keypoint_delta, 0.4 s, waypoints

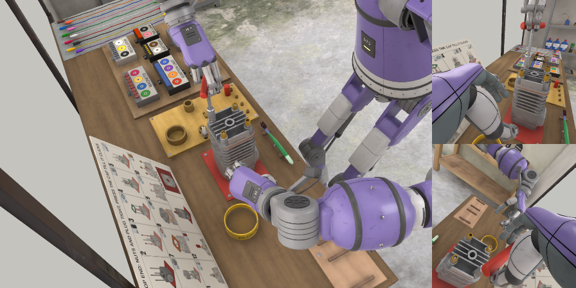R -82 556 595, 1 100 -1, 42 -1 -91, 57, tips 14 11 124, 24 83 126, 7 83 126, -10 41 66. L 14 676 406, 15 78 60, 91 14 -40, 49, tips 15 -15 124, 24 -78 126, 6 -79 125, -10 -41 66. Base. Camera 891, -9 80 59, 99 11 0

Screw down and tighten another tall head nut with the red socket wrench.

R503500497538500500458500496t501501500i500499500m500499500r500500500 L500500500496500502504502499t500501500m500500500r500500499 B500501501
